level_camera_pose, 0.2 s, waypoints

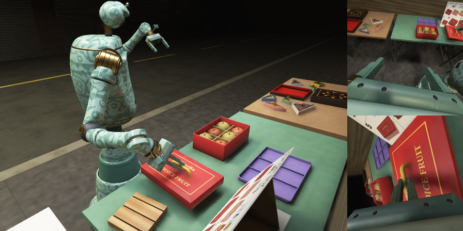R 19 540 713, 74 65 17, -51 71 -49, 11. L -89 219 1659, 60 63 -48, -70 13 -70, 110. Base. Camera 637, -1 41 91, 100 1 0
R505635428574565517449571451011 L478555665560563452430513430110 B500500500

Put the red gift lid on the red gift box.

R506622429574565517449571452000
